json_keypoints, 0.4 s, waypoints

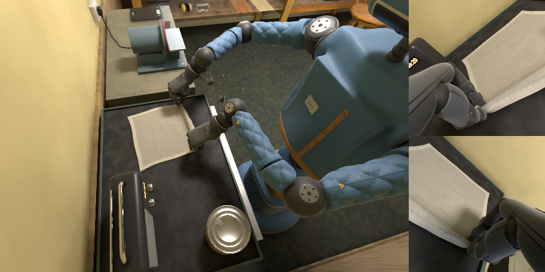R 583 -289 25, 9 1 -100, 99 12 9, 0, tips 16 35 124, 24 51 125, 6 45 64, -13 42 57. L 558 -51 26, 8 1 -100, -99 -12 -8, 0, tips 15 -33 125, 24 -49 124, 6 -44 65, -13 -41 58. Camera 644 303 670, -17 -51 -84, -97 25 4
{"right": {"points": [572.2, -290.1, 144.2, 572.7, -290.5, 23.8, 592.5, -288.1, 25.5], "thumb": [16.2, 35.0, 124.1], "index": [23.8, 51.1, 125.1], "middle": [5.6, 44.6, 63.8], "ring": [-13.4, 41.7, 56.9]}, "left": {"points": [548.1, -51.9, 145.2, 548.2, -52.2, 24.8, 568.0, -49.8, 26.5], "thumb": [15.2, -32.7, 124.5], "index": [23.6, -49.0, 124.4], "middle": [5.6, -44.1, 64.6], "ring": [-13.4, -41.3, 57.6]}}

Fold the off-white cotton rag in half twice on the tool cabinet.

{"right": {"points": [538.6, -282.4, 187.2, 538.2, -282.1, 66.8, 558.0, -279.8, 68.4], "thumb": [18.2, 51.9, 118.5], "index": [22.9, 35.8, 118.3], "middle": [5.6, 45.1, 63.3], "ring": [-13.4, 42.7, 56.4]}, "left": {"points": [523.8, -42.7, 187.9, 524.2, -43.2, 67.5, 544.6, -40.8, 69.3], "thumb": [18.5, -51.5, 118.8], "index": [22.8, -33.7, 118.0], "middle": [5.6, -45.1, 63.5], "ring": [-13.3, -41.7, 57.2]}}
